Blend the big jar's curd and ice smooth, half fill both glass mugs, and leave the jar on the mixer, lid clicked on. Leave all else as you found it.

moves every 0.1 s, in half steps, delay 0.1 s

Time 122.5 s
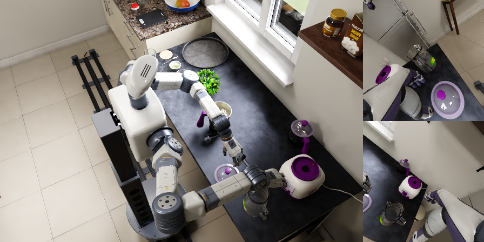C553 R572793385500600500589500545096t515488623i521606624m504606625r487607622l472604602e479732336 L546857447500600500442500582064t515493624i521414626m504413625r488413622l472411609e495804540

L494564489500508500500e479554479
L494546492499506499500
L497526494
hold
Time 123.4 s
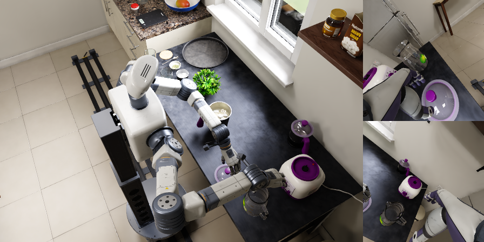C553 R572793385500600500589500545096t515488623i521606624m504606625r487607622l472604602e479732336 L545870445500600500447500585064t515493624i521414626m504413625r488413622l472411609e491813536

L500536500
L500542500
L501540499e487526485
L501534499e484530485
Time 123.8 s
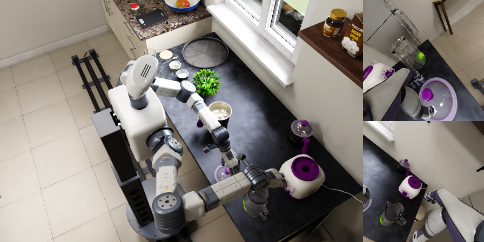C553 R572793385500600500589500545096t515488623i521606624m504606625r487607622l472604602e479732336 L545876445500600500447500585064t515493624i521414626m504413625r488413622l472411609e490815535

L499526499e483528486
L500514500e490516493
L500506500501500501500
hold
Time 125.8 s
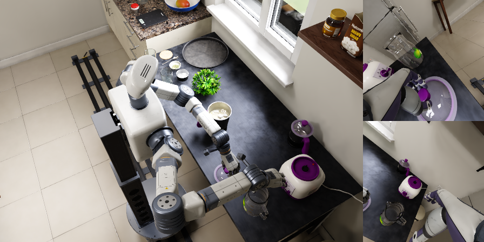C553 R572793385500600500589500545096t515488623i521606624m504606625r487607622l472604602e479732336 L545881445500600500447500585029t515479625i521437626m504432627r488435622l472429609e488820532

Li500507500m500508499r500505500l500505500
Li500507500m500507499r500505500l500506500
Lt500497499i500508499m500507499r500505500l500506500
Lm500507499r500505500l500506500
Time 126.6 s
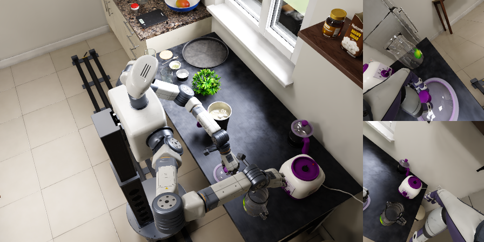C553 R572793385500600500589500545096t515488623i521606624m504606625r487607622l472604602e479732336 L545881444500600500447500585023t515484625i521448626m504444626r488448622l472444610e487820533

Lt502475495i499510496m501505497r500504500l500506500
Lt504459487i498518492m501509495
Lt505448478i498523487m501514492
Lt505452479i497526486m501511494
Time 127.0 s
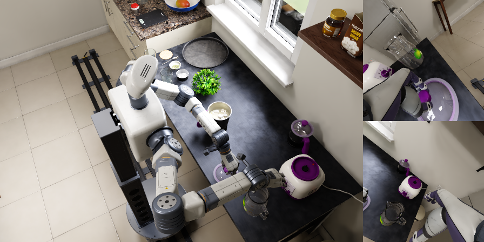C553 R572793385500600500589500545096t515488623i521606624m504606625r487607622l472604602e479732336 L545880444500600500447501585018t515480624i521448626m504446625r488452622l472450610e487820533

Li497528486m501509496
Lt505455481
Lm500510495
hold
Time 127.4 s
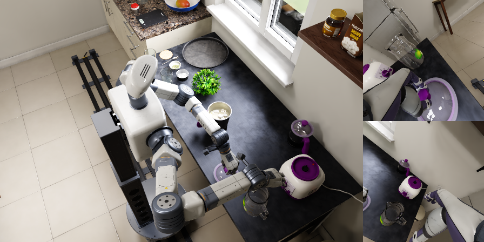C553 R572792385500600500589500545096t515488623i521606624m504606625r487607622l472604602e479732336 L545880445501600499447501585015t515477624i521446626m505448624r488453622l472451610e487820533

L499506501
L501496501
L500478503
L501452504t505459483i497532483m502509495
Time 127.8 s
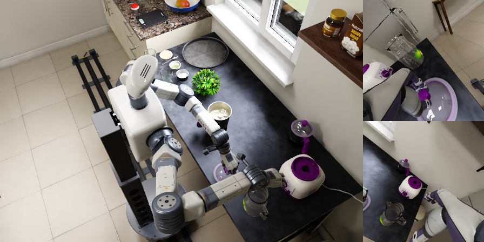C553 R572793385500600500589500545096t515488623i521606624m504606625r487607622l472604602e479732336 L545880445500600500447500585014t515477624i521445627m503449624r488453622l472451610e487820533

L502426510500500500500t503466488i497529486m502507496
L503406517t503468490i497527487m501507497
L500396523t504464487i497529486m501508496
L502390527t505459484i496531484m501510495
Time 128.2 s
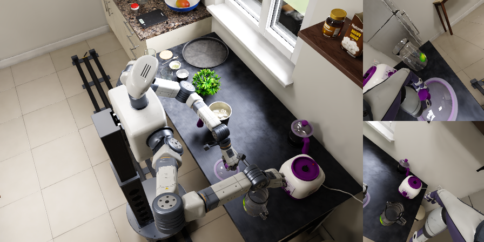C553 R572793385500600500589500545096t515488623i521606624m504606625r487607622l472604602e479732336 L545868447500600500447500585015t514477624i522446627m504448624r488453622l472451610e489815537

L500392537t506456481i496533482m501511494
L499400550e508448549
L497410567e497450561
L495424582e484456571
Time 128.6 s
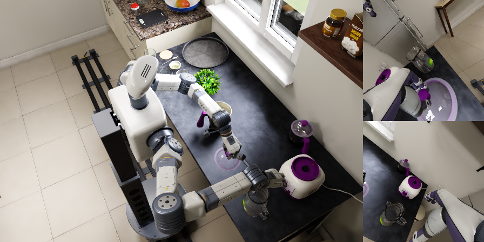C553 R572793385500600500589500545096t515488623i521606624m504606625r487607622l472604602e479732336 L545845455500600500447500585014t514477624i522446627m502449624r488453622l472451610e491804548

L494432595
L491440601
L491446603
L491452603
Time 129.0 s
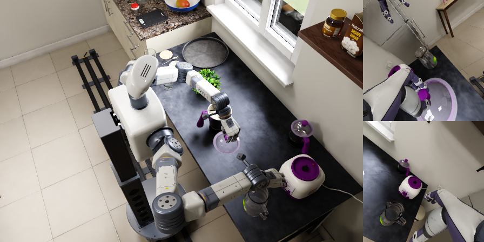C553 R572793385500600500589500545096t515488623i521606624m504606625r487607622l472604602e479732336 L544834470500600500447500585014t514477624i522446627m502449624r488453622l472451610e487799559

L491462603
L491476603t507456481i496534481
L493490602
L493502599
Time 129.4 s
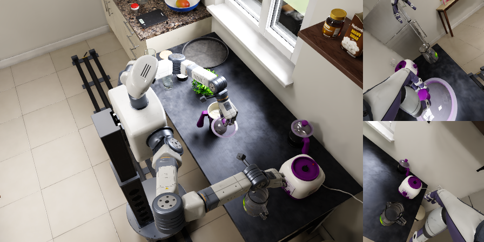C553 R572793385500600500589500545096t515488623i521606624m504606625r487607622l472604602e479732336 L542826493500600500447500585014t514477624i522446627m502449624r488453622l472451610e475795574

L491508598
L493512599
L493512596e447492537
L494510592
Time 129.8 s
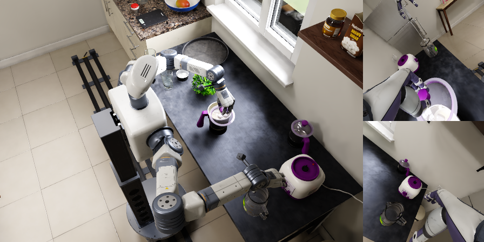C553 R572793385500600500589500545096t515488623i521606624m504606625r487607622l472604602e479732336 L541827509500600500447500585014t514477624i522446627m502449624r488453622l472451610e467795580

L494508578
L495506559
L498504537
hold
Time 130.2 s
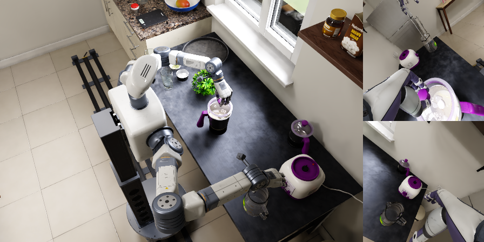C553 R572793385500600500589500545096t515488623i521606624m504606625r487607622l472604602e479732336 L539829526500600500447500585014t514477624i522446627m502449624r488453622l472451610e458794586

L500500503t508456482i496535481m503511494
hold
hold
L499510501499500499500
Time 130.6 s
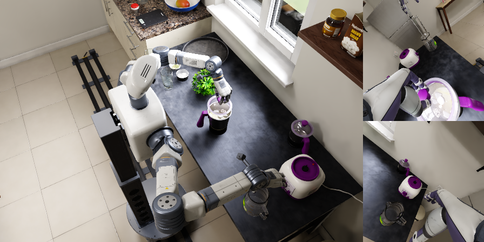C553 R572793385500600500589500545096t515488623i521606624m504606625r487607622l472604602e479732336 L539829527500600500447500585014t514477624i522445627m502449624r488453622l472451610e458794586

L499522501494500497500i496536480
L496532501491500494500
L497534503491500494500
L497528500493500496500
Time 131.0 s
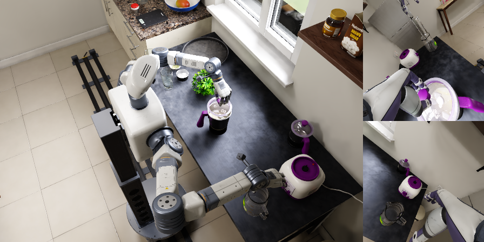C553 R572793385500600500589500545096t515488623i521606624m504606625r487607622l472604602e479732336 L539832527501600497447503585014t515477624i522446627m503449624r488453622l472451610e456796586

L500520500
L499514499
L500514500
L500512500
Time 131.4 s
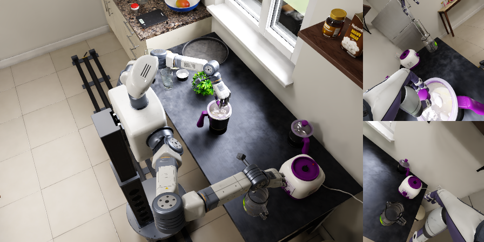C553 R572793385500600500589500545096t515488623i521606624m504606625r487607622l472604602e479732336 L539837527503600494447507585014t515477624i522446627m503449624r488453622l472451610e453799586

L500510500
hold
Lt506457482i496537479
hold
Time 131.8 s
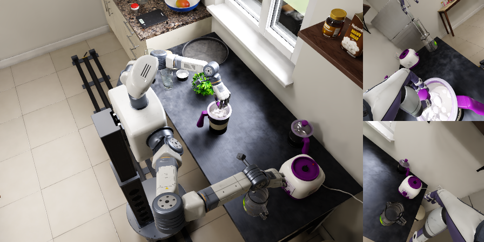C553 R572793385500600500589500545096t515488623i521606624m504606625r487607622l472604602e479732336 L539839527503600494447507585014t515477624i522446627m503449624r488453622l472451610e453800586

hold
hold
hold
L500506500
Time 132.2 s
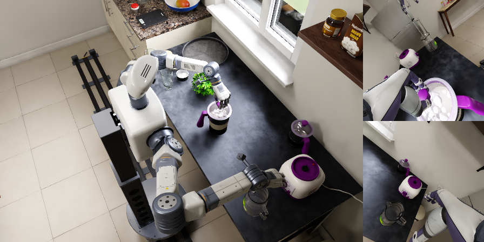C553 R572793385500600500589500545096t515488623i521606624m504606625r487607622l472604602e479732336 L539839527503600494447507585014t515477624i522446627m503449624r488453622l472451610e453800586

L500510500
L499516501
L499520501
L499526501
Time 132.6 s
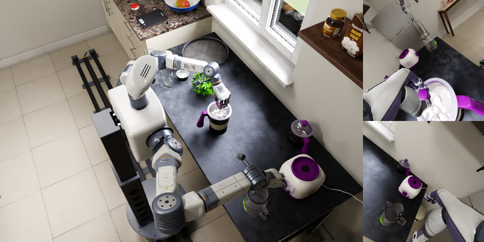C553 R572793385500600500589500545096t515488623i521606624m504606625r487607622l472604602e479732336 L539839527504600494447507585014t515477624i522446627m503449624r488453622l472451610e453800585

L499532501i496537478m502512493
L499538501t506454479i496530485m502509495
L499540501
L496542501
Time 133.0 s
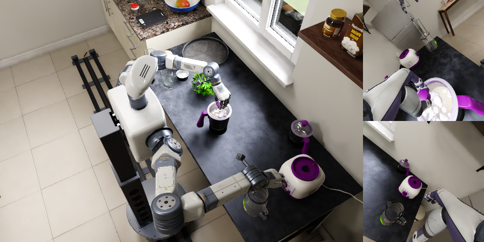C553 R572792384500600500589500545096t515488623i521606624m504606625r487607622l472604602e479732336 L539839527504600494447507585016t516477624i522446627m507447624r488453622l472451610e454801585

L497544500
hold
hold
R514512520504498501500t500511501i500489501m500488500r500488500l500491504 L499538501
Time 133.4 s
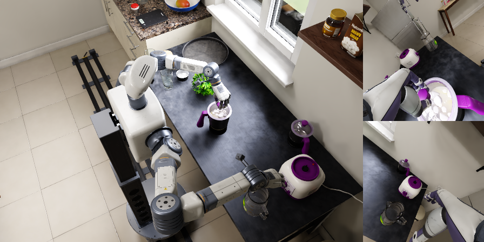C553 R571792384500600500589500546096t515488623i521606624m504606625r487607622l472604602e479732336 L539840527505600495447507584015t515477623i522445627m503448624r488453622l472451610e453801585

R522522538510496501500 L499528501
R532538562517496503500t500513501i500487500m500488500r500489500l500493503 L499516501
R535548576523494503500t500512500i500489500m500488500r500489500l501492503 L500506500499498501500
R531554589527494504500t500505500i500499500m500497500r500494500l501492503 L500500500499488501500
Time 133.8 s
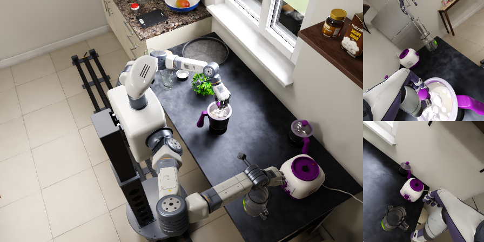C553 R574796390500600506588497547079t515500624i521593625m504594625r488595622l472596606e484735335 L539840527504600494447507584014t515476623i522445627m503448624r488453622l472451610e454801585

R525556594528494502500t500512500i500494500m500497500r500493500l500493502 L500496500500478500500
R517556597533494504500t500504500m500495500l500495501 L500496500500468500500
R510556596533494504500t500503500i500496500m500495500r500496500 L503496500500462500500
R501556596534496508500t500502500i500498500m500499500 L504496501500456500500
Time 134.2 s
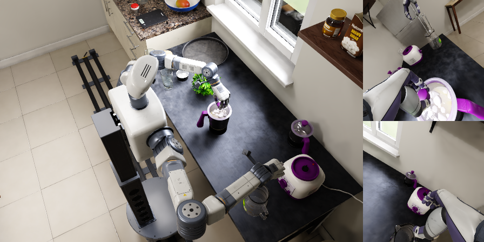C553 R580808411496596527586490550059t515511625i521584625m504586625r488585622l473586609e501748334 L539840527504600494434507575014t511476623i523445627m503447624r488453622l472451610e450801586

R494558598534498508500t501519497i500490499m500496499 L504496501501456499500
R489556598535498509500t500500499i500499500m500499500 L503496503503456500500t512456480i495530485m502512494
R483554598537500511500t500495500m500499500 L503496503501458501500
R477550595538500512500 L501496501501456501500
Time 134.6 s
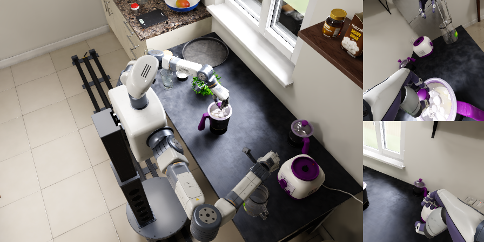C553 R578818431490587548586483548049t515518624i521580625m504583625r488584622l473586609e511761336 L540840527506600496416507554014t510476623i523446627m503447624r488453622l472451610e448802587

R470548591538502512500 L501496501501456501500
R466544587537502514500 L501496501501456501500
R464540582536504515500 L500496503501458501500t513456480
R468534570531504514500 L500496503500462500500
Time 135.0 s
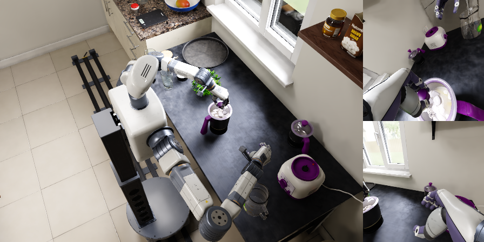C553 R573826447484573566588480544057t515511624i521583625m504583625r488584622l473585609e517772339 L541839528507600497405508531014t511475623i523445627m502447624r488453622l472451610e448804586

R471526558528504511500e512570517 L499496501500468500500
R471522550524504510500e496582513 L500496500501472501500
R467524551527506512500e476612516 L500496500501468501500t514455480i496531484
R463524556531506517500e461634523 L500496500500462503500
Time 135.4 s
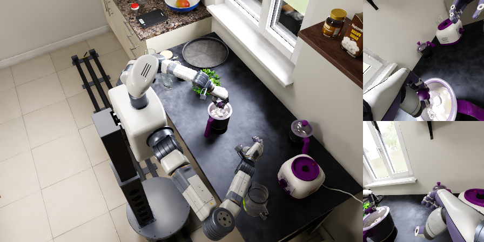C553 R567832461480556580591479537057t515511624i521583625m504583625r488584622l473585609e518791344 L541839528508600499401508508014t512476623i523445627m502447624r488453622l472451610e450807583

R460524559536508518500e447644535 L500496500499458501500
R460522556536508518500e441632540 L500496503500458500500
R455520554536510518500e436620546 L500496503501456501500e529510481
R455518551534510519500 L499496504501456501500
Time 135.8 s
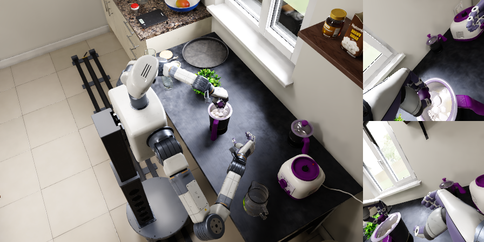C553 R560835472479536591594482529057t515511624i521583625m504583625r488584622l473585609e511811349 L541839529508600500402508484014t516475624i522444627m503448624r488453622l472451610e453810581

R457516547534510519500 L499496501499456501500
R458514543534512519500 L499496501499458501500
R459512539534512519500 L499496501499456501500
R459510536533512518500e436560549 L499496501501456501500t508456480i497533483
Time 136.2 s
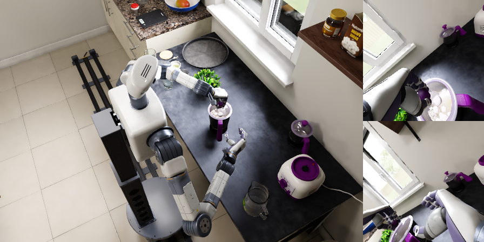C553 R551837483483509598598490518057t515511624i521583625m504583625r488584622l473585609e495832360 L541839530507600503411507454014t517475624i522444627m503448624r488453622l472451610e460813575

R465520527529510517500e457540539 L497496500501462501500
R468536522524508515500e472528529 L499496499500470500500
R478558512517506511500e506510514 L500496500499482501500
R486578503e523500508 L500496500499492501500
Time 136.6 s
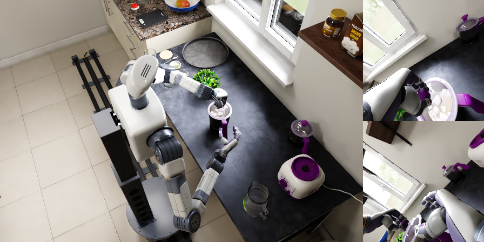C553 R545841488490489599599499510057t515511624i521583625m504583625r488584622l473585609e490838366 L541839530506600505425508435014t517475624i522444627m503448624r488453622l472451610e464815570

R493582496503502503500 Lt506457480
R496568493
R496542496
hold
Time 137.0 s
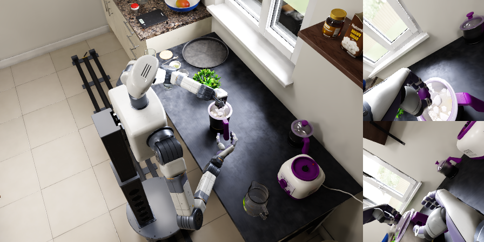C553 R543854487491486599600500509057t515511624i521583625m504583625r488584622l473585609e493838368 L541839530506600505426507433014t518475624i521444627m503449624r488453622l472451610e464815570

hold
hold
R509506511500492500500
R517514522500484500500 Lt504457480i497533484
